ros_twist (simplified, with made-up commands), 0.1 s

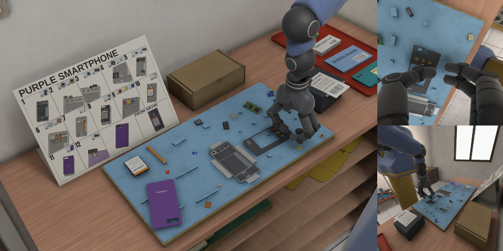R 540 -181 53, 1 3 -100, -99 -14 -1, 15, tips 0 -19 159, 15 18 160, -15 18 160. Camera -46 645 1034, 58 -45 -68, -67 -74 -8

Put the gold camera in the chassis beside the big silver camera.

twist: {linear: {x: -0.119, y: -0.174, z: -0.017}, angular: {x: -0.06, y: -0.03, z: 0.14}}
gripper: {position: 0.016}
thumb: {thumb_x: 0.000, thumb_y: 0.000, thumb_z: 0.000}
index: {index_x: 0.000, index_y: 0.000, index_z: 0.000}
middle: {middle_x: 0.000, middle_y: 0.000, middle_z: 0.000}
